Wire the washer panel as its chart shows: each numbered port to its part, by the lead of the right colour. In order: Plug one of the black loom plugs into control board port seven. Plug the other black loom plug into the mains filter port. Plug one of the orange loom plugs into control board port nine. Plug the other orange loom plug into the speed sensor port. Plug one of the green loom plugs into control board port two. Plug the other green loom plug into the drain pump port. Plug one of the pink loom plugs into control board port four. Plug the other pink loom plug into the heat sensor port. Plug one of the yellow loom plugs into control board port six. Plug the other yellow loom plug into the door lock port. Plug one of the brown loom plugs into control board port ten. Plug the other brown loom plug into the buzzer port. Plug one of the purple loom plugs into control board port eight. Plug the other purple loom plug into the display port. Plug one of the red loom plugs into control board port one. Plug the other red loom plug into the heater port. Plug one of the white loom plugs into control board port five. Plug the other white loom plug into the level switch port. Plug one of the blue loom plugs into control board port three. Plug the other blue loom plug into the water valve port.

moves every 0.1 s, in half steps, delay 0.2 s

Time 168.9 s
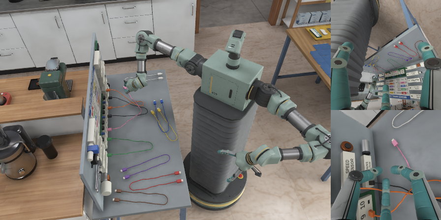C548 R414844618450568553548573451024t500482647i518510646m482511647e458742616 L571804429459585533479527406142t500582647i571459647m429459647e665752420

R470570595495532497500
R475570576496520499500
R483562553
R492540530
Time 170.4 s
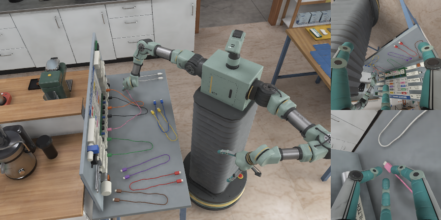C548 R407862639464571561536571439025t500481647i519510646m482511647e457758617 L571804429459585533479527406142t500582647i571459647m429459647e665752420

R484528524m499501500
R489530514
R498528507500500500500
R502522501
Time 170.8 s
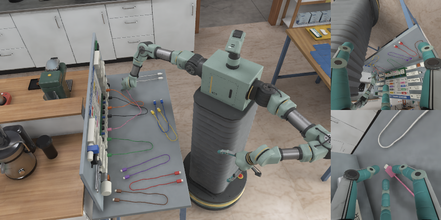C548 R404867643465571561535571439033t500476647i521512646m479512647e458764616 L571804429459585533479527406142t500582647i571459647m429459647e665752420

R502516501
hold
hold
hold
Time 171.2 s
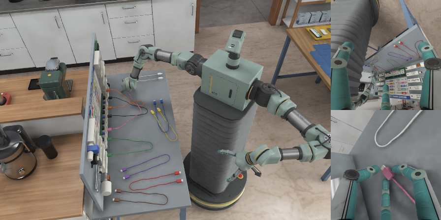C548 R404871643465571561535571439032t500476647i521511646m480510646e458768616 L571804429459585533479527406142t500582647i571459647m429459647e665752420

Ri500502501m499502501
Rm499503501
Rt500505500i497501501m503500501
R502502501t500513500i490496501m510496501
R503504503i489496500
R503504503t500503499i496499499m504499499
R503504503t500509495i486494492m514494492
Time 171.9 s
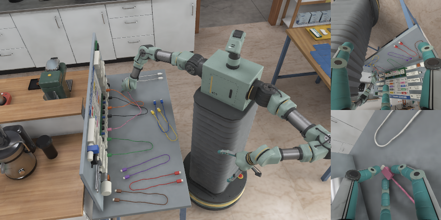C548 R404871643465571561535571439020t500483647i517508647m484508647e458768616 L571804429459585533479527406142t500582647i571459647m429459647e665752420

Rt500516489i476489483m524489483
Rt500521486i470485477m530485477
Rt500516489i468486475m532486475
Rt500514491m532487475
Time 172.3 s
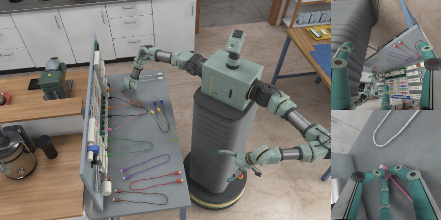C548 R404872643465571561535571439008t500494642i514504645m486503645e458769616 L571804429459585533479527406142t500582647i571459647m429459647e665752420

Rt500513492i468488476
Rt500512492
Rm533488475
R502494499499500498500
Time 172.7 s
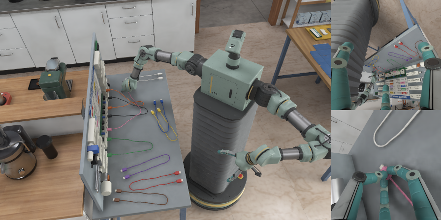C548 R404872643465571562535571439006t500496640i514503645m486502645e458769616 L571804429459585533479527406142t500582647i571459647m429459647e665752420

R505470494502500493500
R506440486505496490500t500512493i467489475m533489475
R511410467507488488500
R519400451509478489500
R525402432508466491500
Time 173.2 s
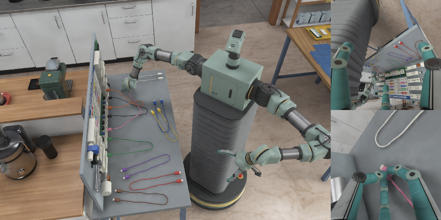C548 R404866642467571562539570441005t500496640i514503645m487503645e457761616 L571804429459585533479527406142t500582647i571459647m429459647e665752420

R529412422507460496500
R532424411504458501500t500510493i466489474m534489474
R531432403503460503500e509446502
R528442393501462504500
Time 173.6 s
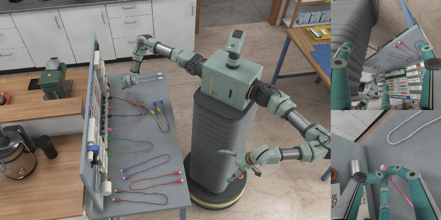C548 R408849629458570558553571454005t500496641i514503645m487503645e457744616 L571804429459585533479527406142t500582647i571459647m429459647e665752420

R525448390501466504500
R524456386499468504500
R521460383499470504500t500509494m534489473
R518466380497470505500
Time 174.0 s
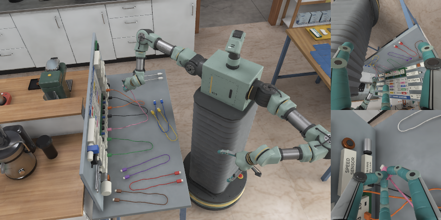C548 R413839610444568547561573468005t500496640i514503645m487503645e459739616 L571804429459585533479527406142t500582647i571459647m429459647e665752420

R518472380497472505500
R516476380497474505500t500509495i465490473m535490473
R514478379497476505500
R511482378497476503500
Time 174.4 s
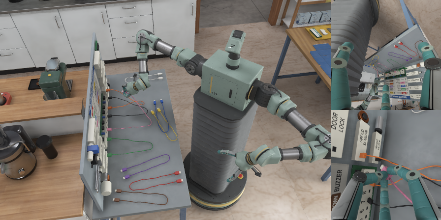C548 R416834588434567535564574479005t500496640i514503645m487503645e457745616 L571804429459585533479527406142t500582647i571459647m429459647e665752420

R509486376497476503500
R507488377497476503500t500508495m536489472
R507490377497476505500
R505492377497476505500
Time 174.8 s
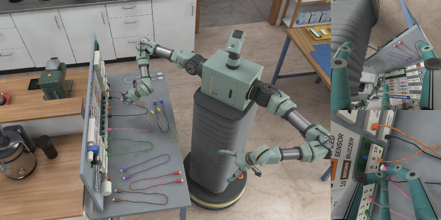C548 R417831565429566524565575487005t500496641i514503645m487503645e455763613 L571804429459585533479527406142t500582647i571459647m429459647e665752420

R504494375497478505500t500507496i464489472m536490472
R500496377497478503500
R500498377497478503500
R498498377497476503500
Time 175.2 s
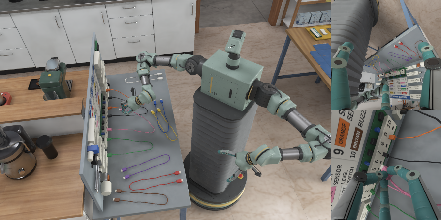C548 R418830542425565513565576495005t500496641i514503645m487503645e454784602 L571804429459585533479527406142t500582647i571459647m429459647e665752420

R498500375497476503500
R496502376497474503500t500506497i464490472
R494504376497476503500
R492506377495478504500
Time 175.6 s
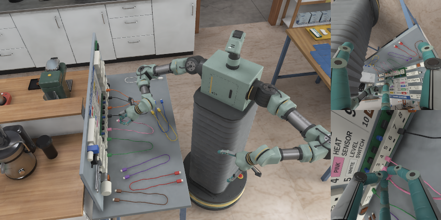C548 R417830519423564501564577503005t500496641i514503645m487503645e454796586 L571804429459585533479527406142t500582647i571459647m429459647e665752420

R488508378495482504500t500506497
R483512380496488501500t500505497m536490471
R476514386
R471518404
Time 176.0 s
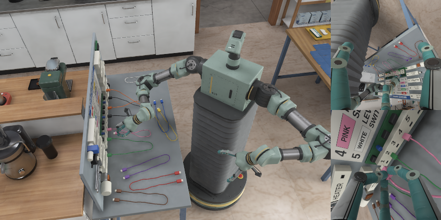C548 R415832496422562490562578510005t500496641i514503645m487503645e454802570 L571804429459585533479527406142t500582647i571459647m429459647e665752420

R468518430496498501500
R477514465i464491472
R488506489t500504498m536491471
hold
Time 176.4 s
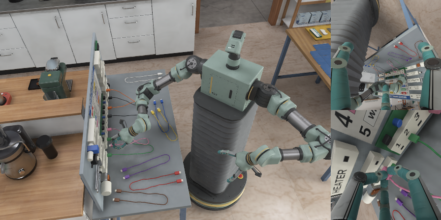C548 R410835479423562488561578510005t500496641i514503645m487503645e455803556 L571805429459585534479527406142t500582647i571459647m429459647e665752420

hold
Rm536491472
hold
hold
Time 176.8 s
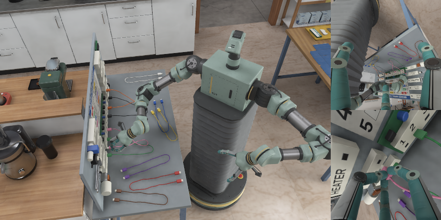C548 R409836478423562487561578510005t500496641i514503645m487503645e455803556 L571804429459585533479527406142t500582647i571459647m429459647e665752420

R499498504t500503498i463491471m536491471
R500498506t500503499
Ri464491472
R501498504t500503499i464492472
